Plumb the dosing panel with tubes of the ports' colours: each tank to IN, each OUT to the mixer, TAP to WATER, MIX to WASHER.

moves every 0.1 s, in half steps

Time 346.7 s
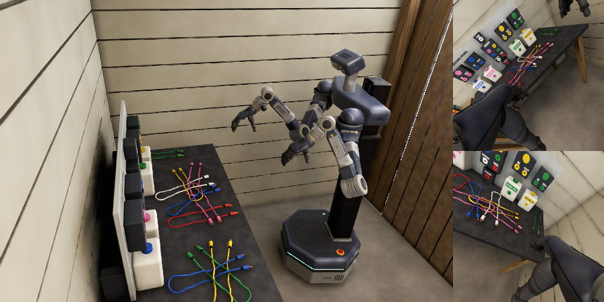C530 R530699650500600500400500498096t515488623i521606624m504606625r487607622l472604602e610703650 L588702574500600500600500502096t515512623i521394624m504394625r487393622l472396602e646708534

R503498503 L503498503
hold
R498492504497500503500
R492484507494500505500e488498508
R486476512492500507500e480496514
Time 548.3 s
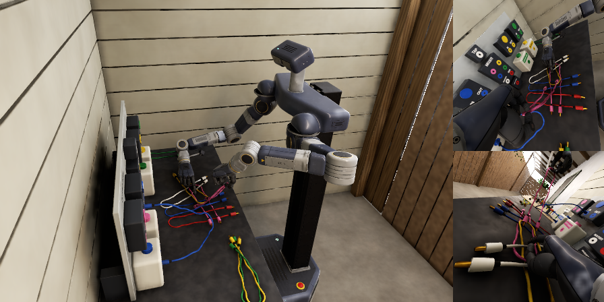C530 R459756586507595470523469408000t533578594i528610621m506540564r490538559l478537554e514710657 L502693507501600500583500445000t518460606i519444607m506455563r490457556l478459551e592635458

L513470484500482500500e521512503
L511474488500486500500e517510501
L506480492500490500500e508506501
Rt500499501 L505490496500494500500e503504500
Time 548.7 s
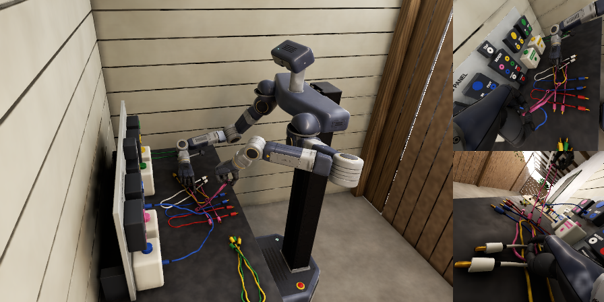C530 R459756586507595470523469408000t533578594i528610621m506540564r490538559l478537554e514710657 L504688504500600500589500455000t518460606i519444607m506455563r490457556l478459551e596637458

Le497502500
hold
hold
hold
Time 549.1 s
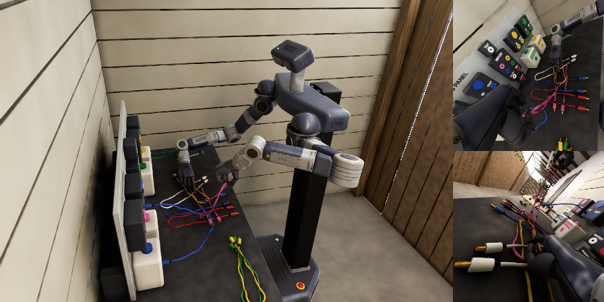C530 R459756586507595470523469408000t533578594i528610621m506540564r490538559l478537554e514709657 L504688504501600500589499455000t518460606i519444607m506455563r490457556l478459551e597637458

Rt499500501
L501498502
L504496499500504500500
L507496496500508500500
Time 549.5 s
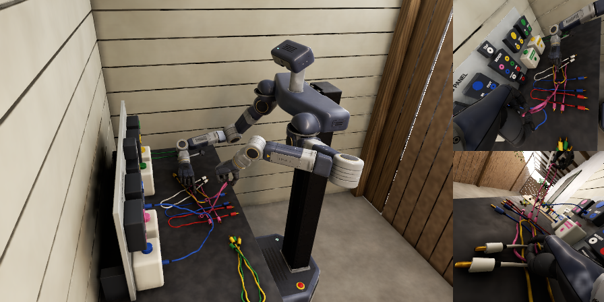C530 R459756586507595470523469408000t532578595i528610621m506540564r490538559l478537554e514710657 L504687504501600500589499454000t518460606i519444607m506455563r490457556l478459551e597638458

L515494490500516500500
L523490483500526500500
L529488478500532500500
L530486477500536500500
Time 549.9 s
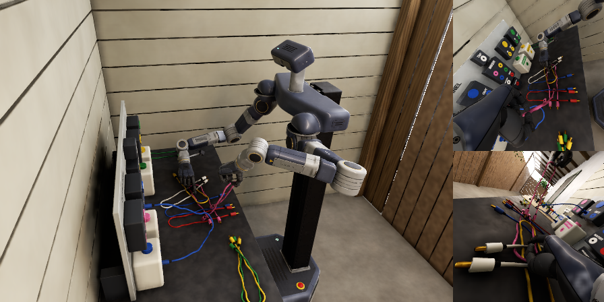C530 R459756586507595470523469408000t532578595i528610621m506540564r490538559l478537554e514710657 L509685500501600500577500436000t518460606i519444607m506455563r490457556l478459551e600644458

L530488474499536498500e504524499
L529490472499536498500e504514499
L531492466500536500500
L533494456500536500500
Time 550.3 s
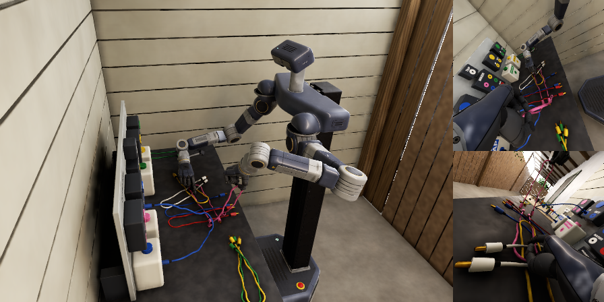C530 R459756586507595470523469408000t532578595i528610621m506540564r490538559l478537554e514710657 L516684492500600500557500418000t518460606i519444607m506455563r490457556l478459551e601649458

Rt501500500 L535498446500536500500
L536500443499536498500e496510498
L533502443499534498500e499502498
L531506444499530498500e496502498
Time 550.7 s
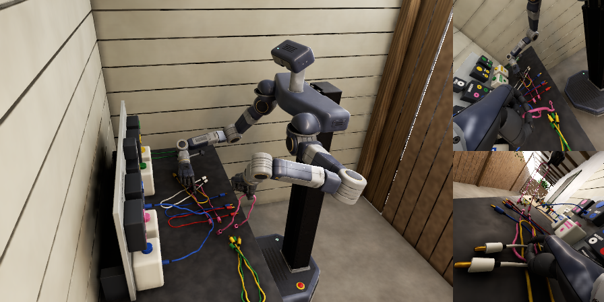C530 R459756586507595470523469408000t533578595i528610621m506540564r490538559l478537554e514709657 L523684479500600500534500406000t518460606i519444607m506455563r490457556l478459551e601653458

L525512447499520498500e493508498
L521518451499510498500e500510500
Rt500500499 L518524453e497510500
L513526454499502498500e497510500
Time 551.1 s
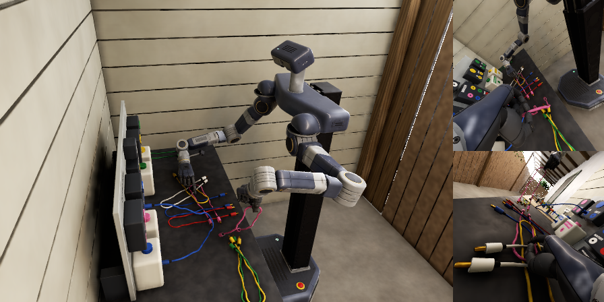C530 R459755586507595470523469408000t533578594i528610621m506540564r490538559l478537554e514710657 L527689468501600500527500404000t518460606i519444607m506455563r490457556l478459551e602655458

L512530458e497510500
L510534462e501516502
Rt500500501 L510540468498500501500e501516502
L506544474
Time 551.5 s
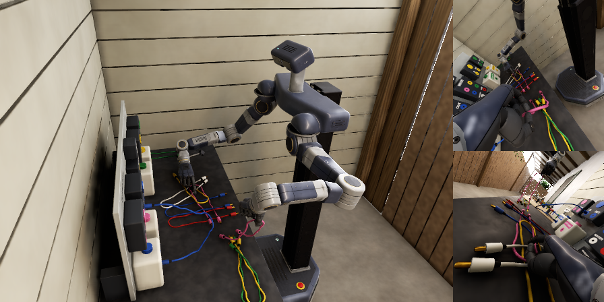C530 R459756586507595470523469408000t533578594i528610621m506540564r490538559l478537554e514710657 L529697460501600500526500404000t518460606i519444607m506455563r490457556l478459551e602658458

Rt499499501 L505548478
L504550480
L504550480
L504550480e497518503
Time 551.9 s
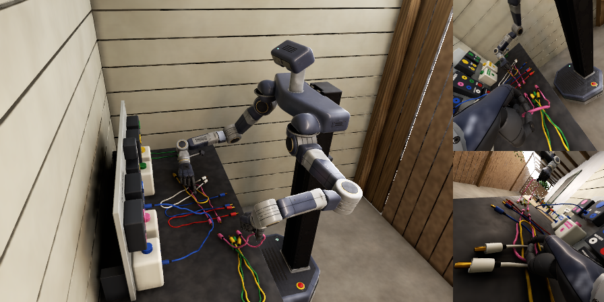C530 R459756586507595470523469408000t532578594i528610621m506540564r490538559l478537554e514710657 L530709455501600500526499404000t518460606i519444607m506455563r490457556l478459551e601664459

L504550480e496512501
L504550480
L504548480
L504546483
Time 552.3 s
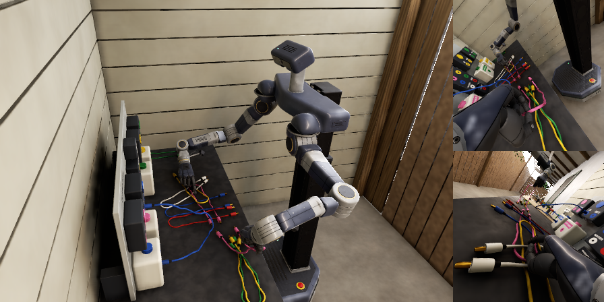C530 R459756586507595470523469408000t532578594i528610621m506540564r490538559l478537554e514710657 L530720450501600500526499404000t518460606i519444607m506455563r490457556l478459551e600668459

L504536486
Rt501500500 L503524492
L503512497
hold
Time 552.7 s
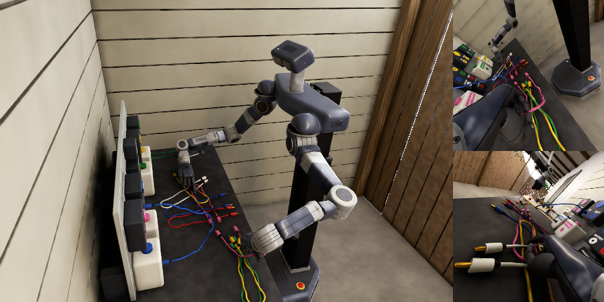C530 R459756586507595470523469408000t533578594i528610621m506540564r490538559l478537554e514710657 L531725448501600500526499404000t518460606i519444607m506455563r490457556l478459551e599671460

hold
Rt500500501
L501498502
L501496502
L502488506
L501476510
